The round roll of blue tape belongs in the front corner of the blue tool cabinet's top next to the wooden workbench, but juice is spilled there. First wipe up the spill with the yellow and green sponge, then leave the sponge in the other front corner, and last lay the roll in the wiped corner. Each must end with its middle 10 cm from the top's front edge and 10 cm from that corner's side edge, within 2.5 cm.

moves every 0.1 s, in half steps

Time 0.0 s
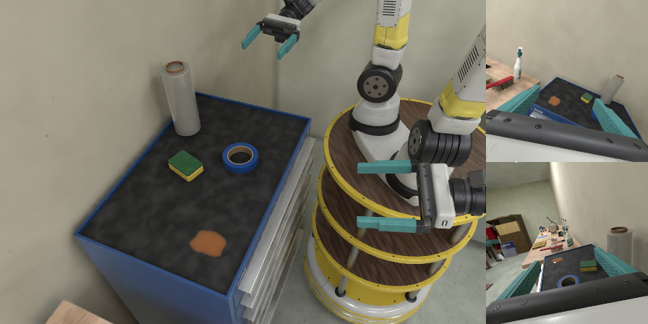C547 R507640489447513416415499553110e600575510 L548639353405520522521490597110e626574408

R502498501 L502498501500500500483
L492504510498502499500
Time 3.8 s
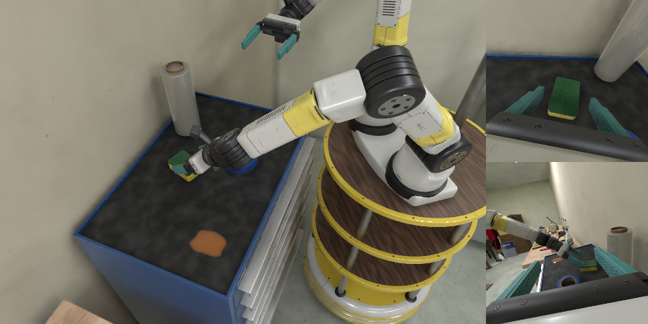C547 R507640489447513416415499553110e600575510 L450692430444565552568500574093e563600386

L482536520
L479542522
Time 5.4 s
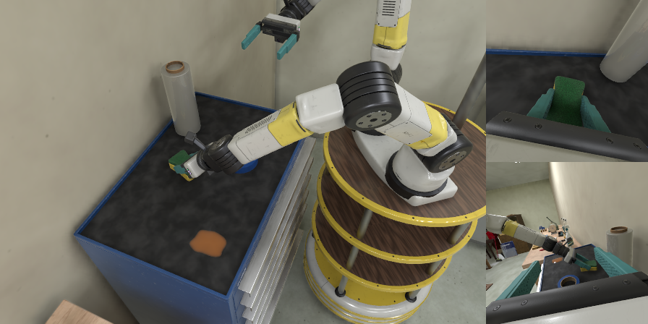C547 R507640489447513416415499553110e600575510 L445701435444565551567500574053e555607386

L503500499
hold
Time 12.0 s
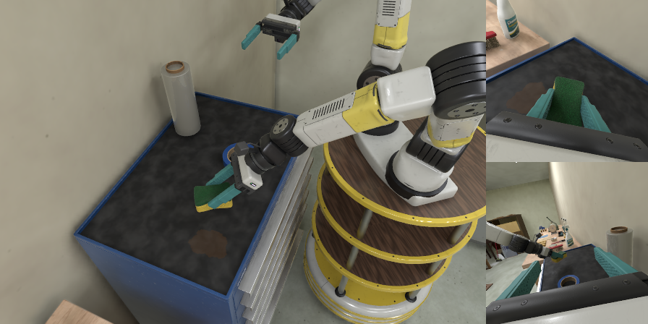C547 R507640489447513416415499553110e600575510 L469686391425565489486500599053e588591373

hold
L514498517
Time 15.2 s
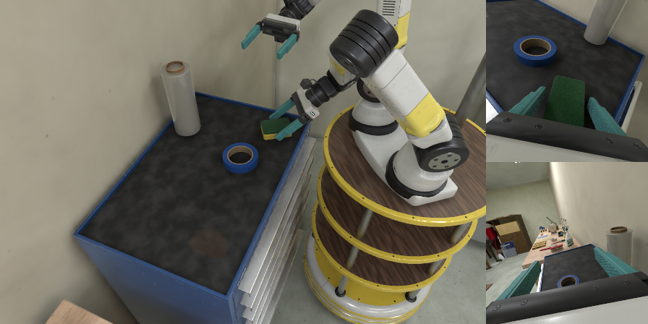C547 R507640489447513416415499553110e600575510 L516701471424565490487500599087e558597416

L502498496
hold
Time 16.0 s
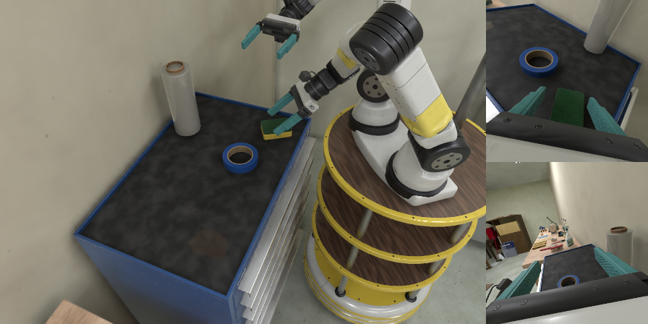C547 R507640489447513416415499553110e600575510 L515693469425565490487500599087e566591409

L459464430
L451492414501502498500
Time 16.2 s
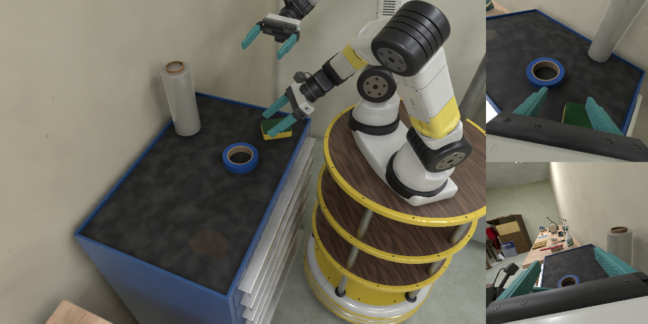C547 R507640489447513416415499553110e600575510 L509689459425565491488500599068e574587402

L447504409501502498500e537496436
L447504409500502500500e530500441
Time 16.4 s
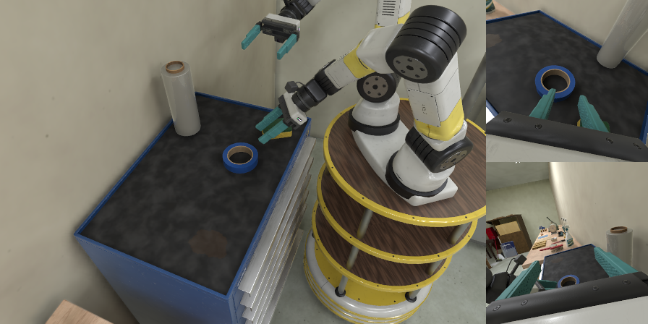C547 R507640489447513416415499553110e600575510 L502689449426566491489500599048e578587395

L449504410500502500500e528502449
L451504414500502500500e525504454
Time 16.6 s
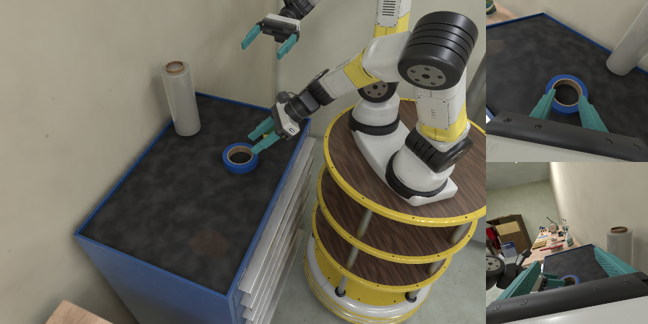C547 R507640489447513416415499553110e600575510 L496690439426566492489500599048e581587389

L462502432500502500500e515506465
L474502452
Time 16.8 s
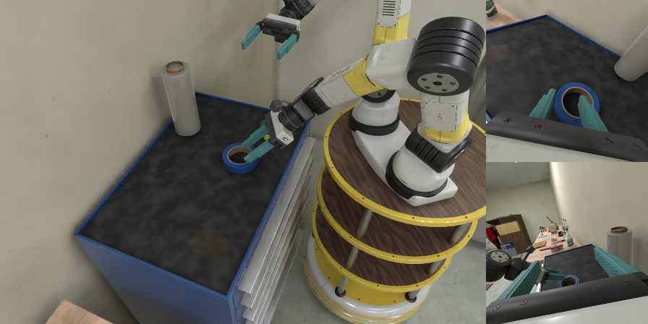C547 R507640489447513416415499553110e600575510 L492690432426567493490500600048e583587385

L488500475500500500500
hold
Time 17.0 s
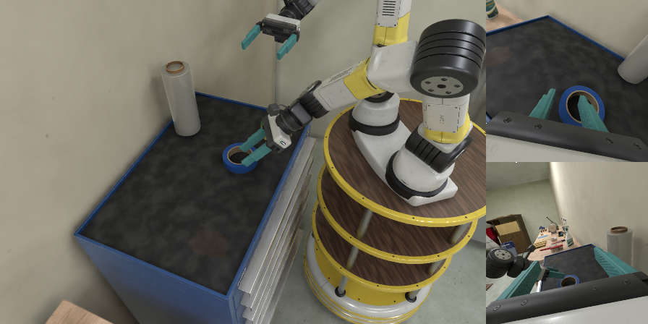C547 R507640489447513416415499553110e600575510 L491690430426567493490500600048e584588384

L502498501
hold
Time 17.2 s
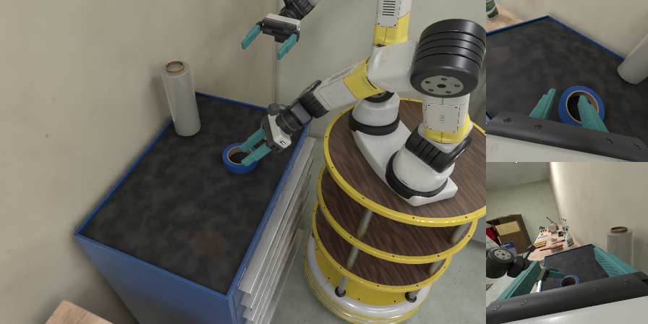C547 R507640489447513416415499553110e600575510 L491690430426567493490500600048e584588384

hold
hold
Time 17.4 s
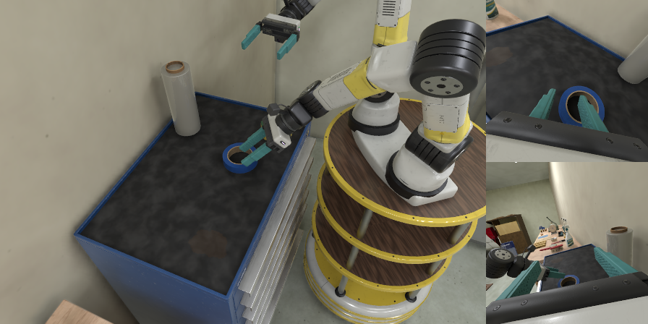C547 R507640489447513416415499553110e600575510 L491690430426567493490500600048e584588384

hold
L504500502
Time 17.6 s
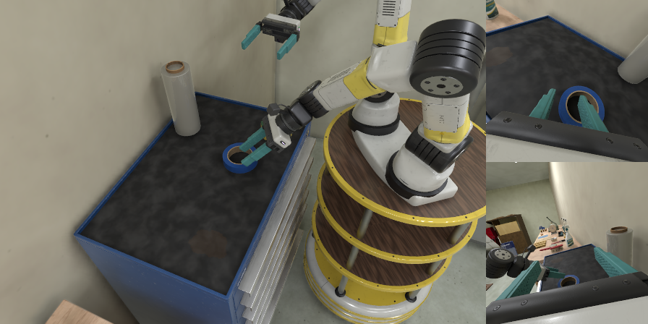C547 R507640489447513416415499553110e600575510 L491690430426567493490500600048e584588384

hold
L502498501
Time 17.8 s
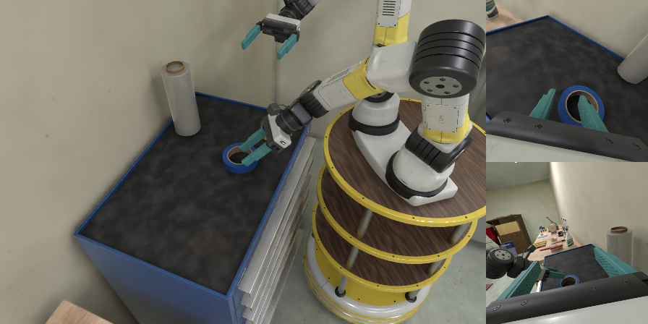C547 R507640489447513416415499553110e600575510 L491691430426567493490500600048e584588384

hold
hold
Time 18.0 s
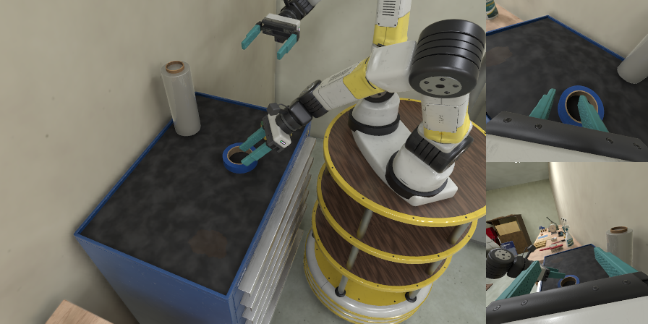C547 R507640489447513416415499553110e600575510 L491691430426567493490500600048e584588384

L498512499
L492526498
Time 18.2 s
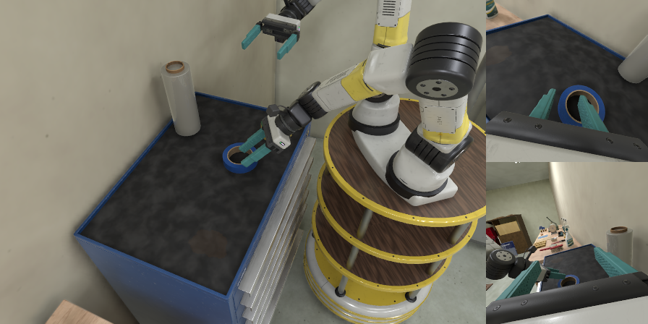C547 R507640489447513416415499553110e600575510 L490693430426567493490500600048e582589383

L486538497
L486542497
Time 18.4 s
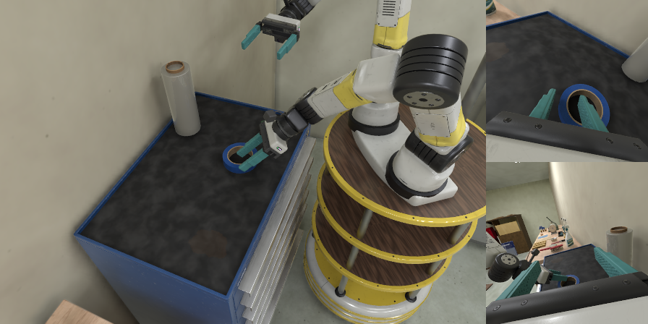C547 R507640489447513416415499553110e600575510 L488697430426567493490500600048e577592381

L489536499
L492524498
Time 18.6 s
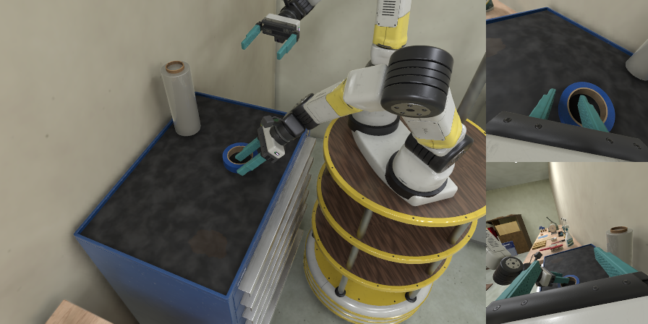C547 R507640489447513416415499553110e600575510 L487701430426567493490500600048e572596380

L496512498
hold
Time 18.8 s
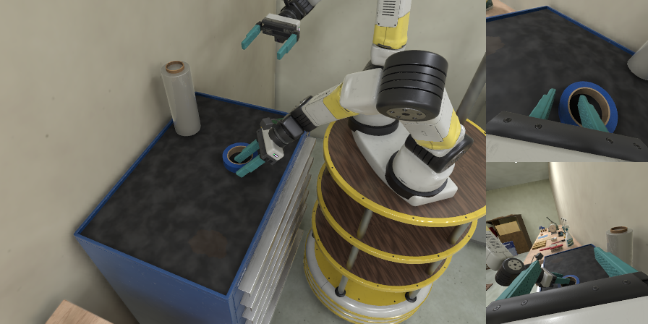C547 R507640489447513416415499553110e600575510 L486702430426567493490500600048e570597379

hold
L503498499500500500465
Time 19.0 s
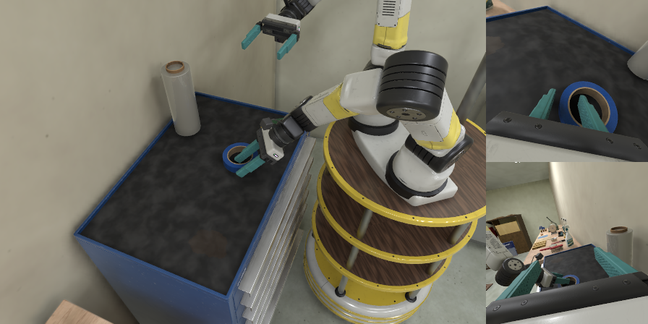C547 R507640489447513416415499553110e600575510 L487702430426567493490500600048e570597379

hold
hold
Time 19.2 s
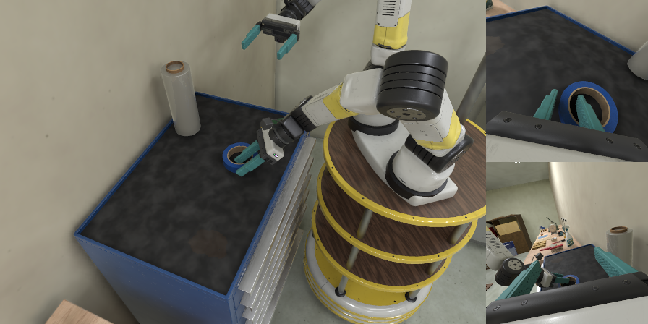C547 R507640489447513416415499553110e600575510 L487702430426567493490500600029e570597379

L502498501
hold
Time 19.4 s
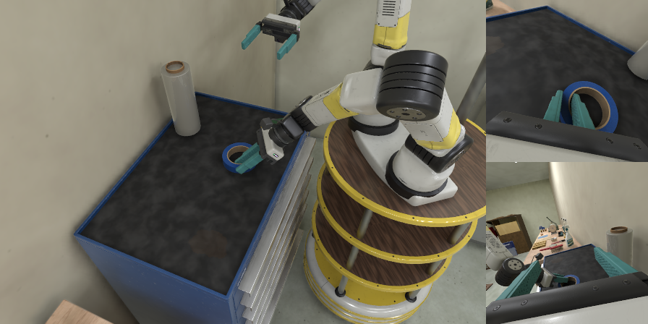C547 R507640489447513416415499553110e600575510 L486702430426567493490500600021e570597379

hold
L503498499
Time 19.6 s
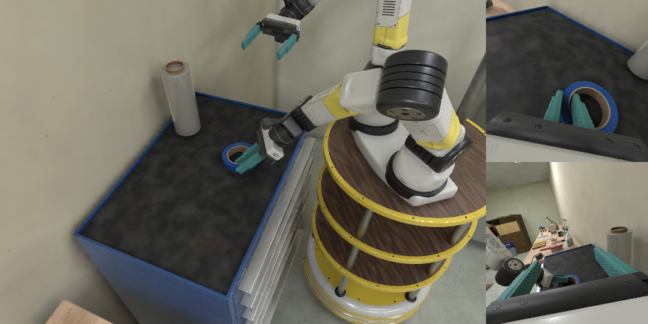C547 R507640489447513416415499553110e600575510 L486702430426567493490500600021e570597379

L503498499500500500490
hold
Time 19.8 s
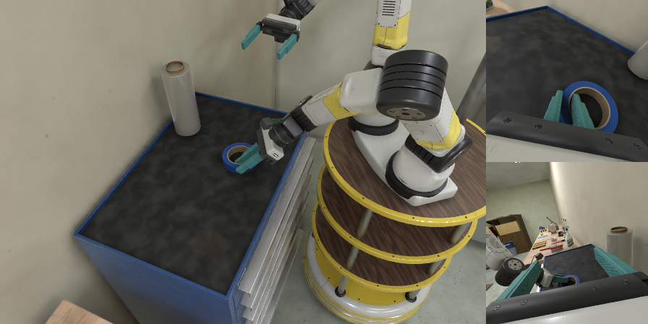C547 R507640489447513416415499553110e600575510 L487702430426567492490500600021e570597379

hold
hold
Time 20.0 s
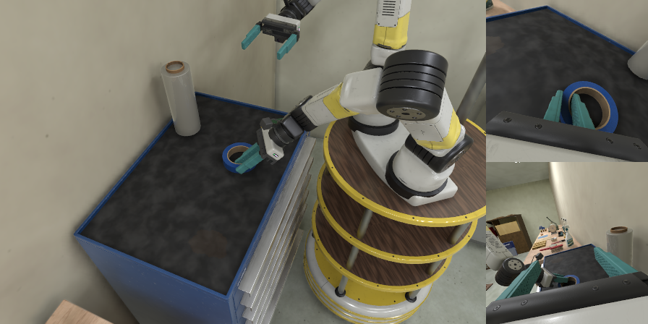C547 R507640489447513416415499553110e600575510 L487702430426567492490500600020e570597379

hold
hold
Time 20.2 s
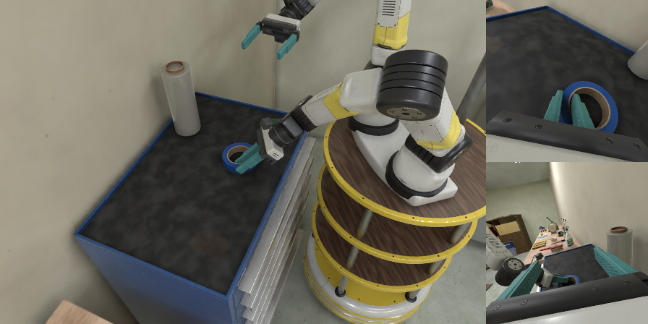C547 R507640489447513416415499553110e600575510 L487702430426567492490500600020e570597379

hold
hold
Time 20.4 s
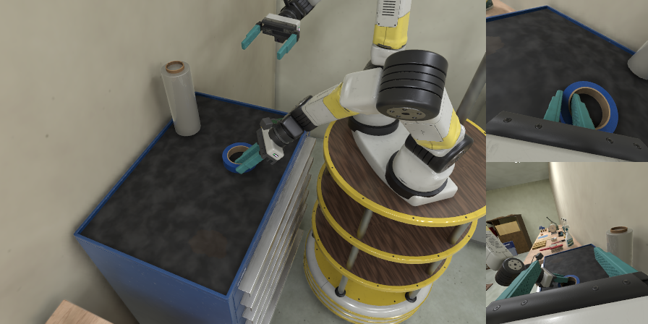C547 R507640489447513416415499553110e600575510 L487702430426567492490500600020e570597379

L501498498
hold
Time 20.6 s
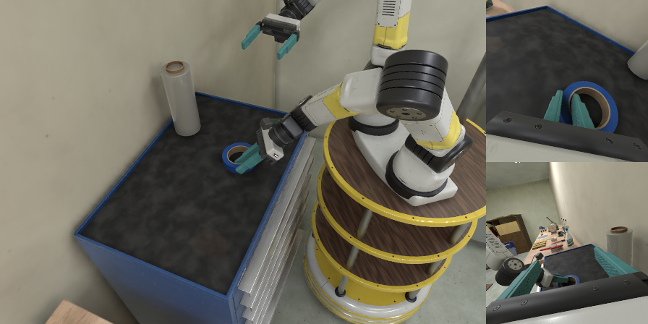C547 R507640489447513416415499553110e600575510 L486702430426567492490500600020e570597379

hold
hold
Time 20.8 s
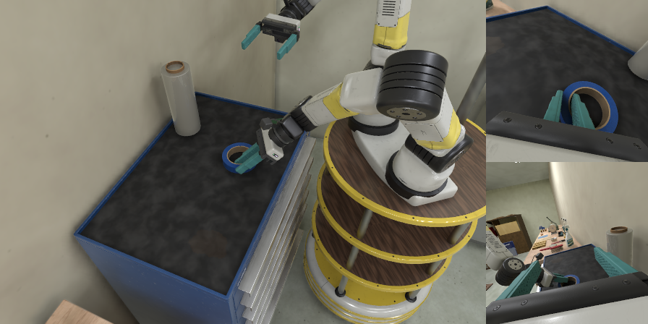C547 R507640489447513416415499553110e600575510 L486702430426567492490500600020e570597379

L500480491
L498462478500498500500
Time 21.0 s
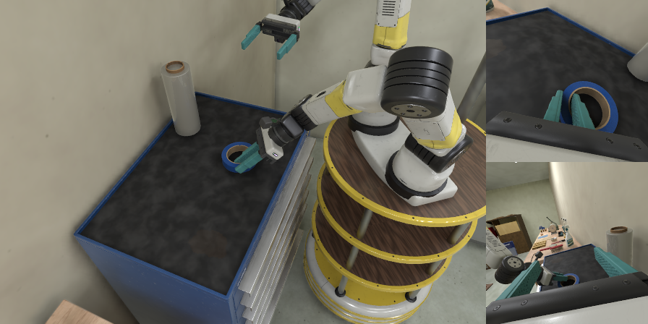C547 R507640489447513416415499553110e600575510 L486701429426567492490500600020e572596379

L494448456500496500500
L488444434500494500500e568466496
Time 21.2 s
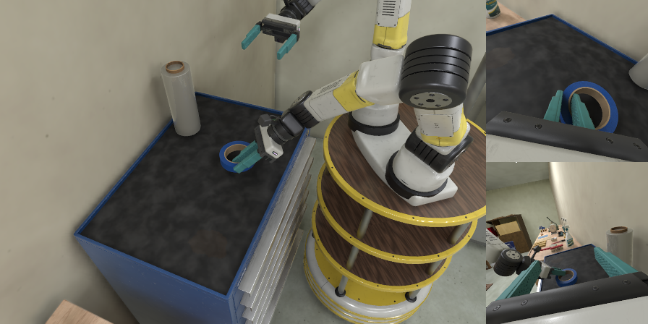C547 R507640489447513416415499553110e600575510 L485693423426567491488501599020e579592380

L482458415502494501500
L479478404502494501500
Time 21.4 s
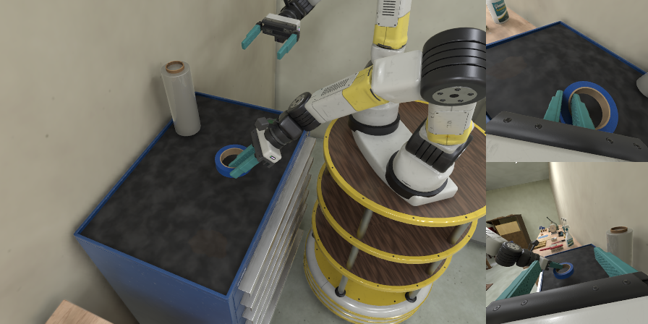C547 R507640489447513416415499553110e600575510 L483690415427567490486500599020e586589379

L479492400499494502500
L481498401499494502500
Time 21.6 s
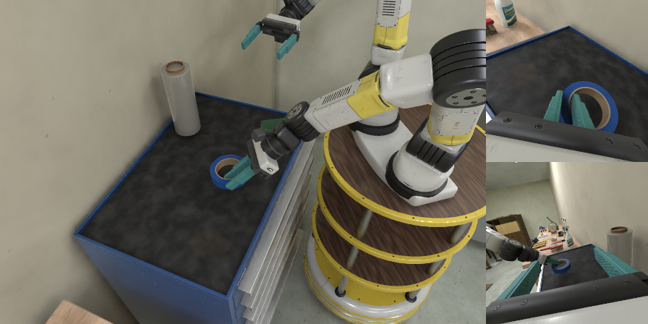C547 R507640489447513416415499553110e600575510 L480690401427567488484500599020e589588377

L479498400500494500500
L479498400500494500500
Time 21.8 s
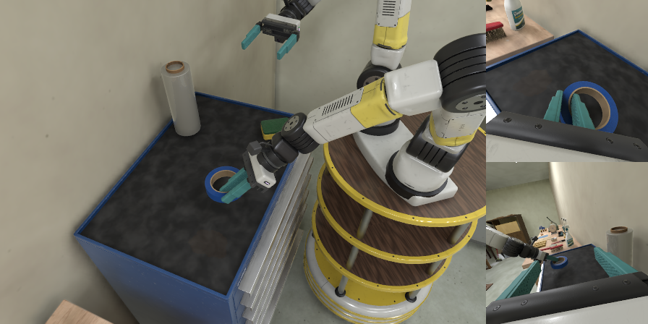C547 R507640489447513416415499553110e600575510 L478689393427567487482500598020e591589374

L481498401499494502500
L481498401499494502500
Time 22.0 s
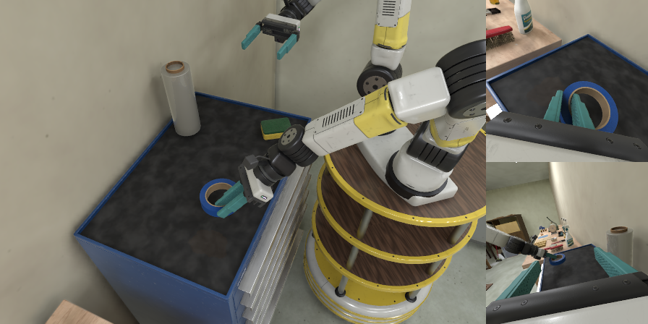C547 R507640489447513416415499553110e600575510 L475689382427567485480500598020e592590372

L479498402500494500500e499518472
L479500402500496500500
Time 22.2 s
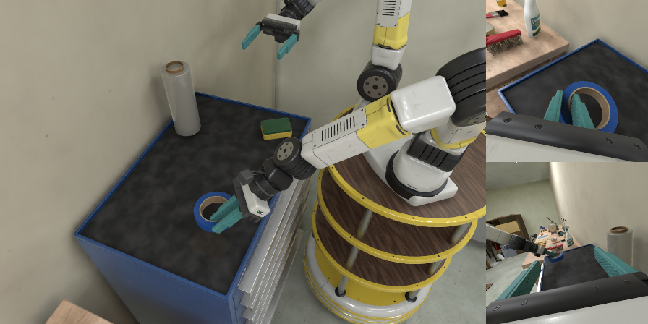C547 R507640488447513416415499553110e600575510 L472690368428567483478500597020e592592369

L481510405500496500500
L483522413499494502500
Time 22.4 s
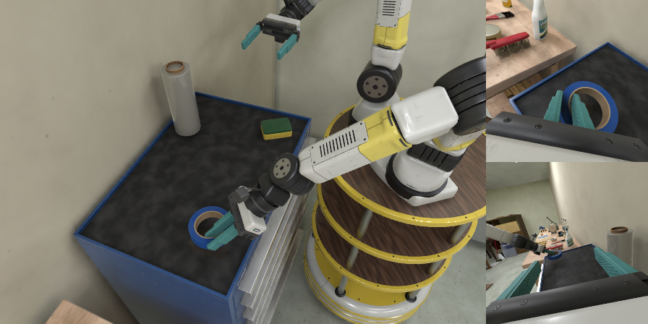C547 R507640488447513416415499553110e600575510 L470691360428567483477500597020e591594366

L488528439499494502500
L493528462
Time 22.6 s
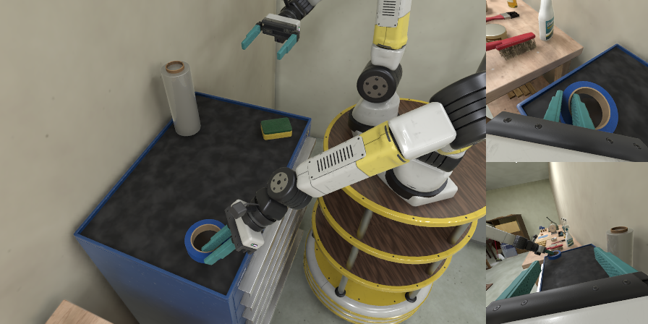C547 R507640488447513416415499553110e600575510 L468695351428567481474500597020e589598362

L500516484
L502502496
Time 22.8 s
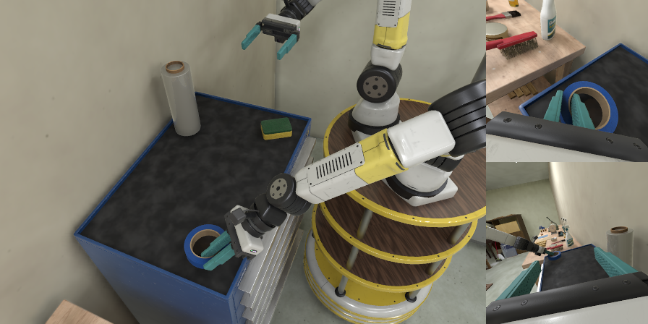C547 R507640488447513416415499553110e600575510 L468697350428567480474500597020e589600360

hold
hold
